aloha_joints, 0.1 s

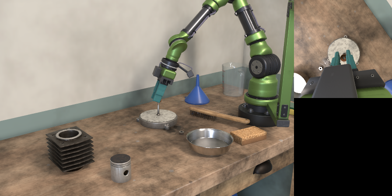R joints 50 28 68 124 -59 35 24, 404 69 101, 36 11 -93, 31 -95 0, 22. Camera 250 1325 509, 14 -94 -31, -99 -14 -2
[0.873, 0.489, 1.181, 2.168, -1.037, 0.608, 0.426, 0.24]

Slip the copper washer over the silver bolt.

[0.894, 0.478, 1.190, 2.193, -1.063, 0.558, 0.476, 0.19]
